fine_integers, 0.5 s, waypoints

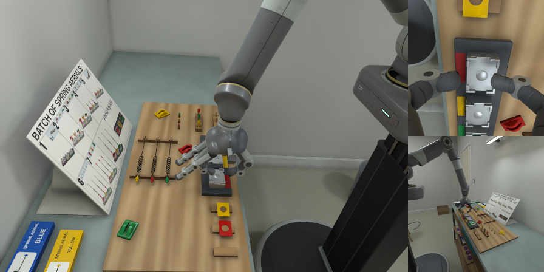R 527 21 69, 0 -1 -100, 100 -6 0, 37, tips 0 -32 158, 30 124 157, 0 29 160, -30 125 157. Base. Camera 686 674 708, -12 -79 -60, -99 9 8
52671,2051,6858,22828,21516,-69,3717,0,-3159,15764,3034,12447,15711,0,2888,16000,-3034,12488,15687,0,0,0

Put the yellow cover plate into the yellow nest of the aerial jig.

52762,11088,5834,22793,21602,2,3685,0,-3126,15769,3034,12471,15756,0,2900,15991,-3034,12428,15758,-4,0,3
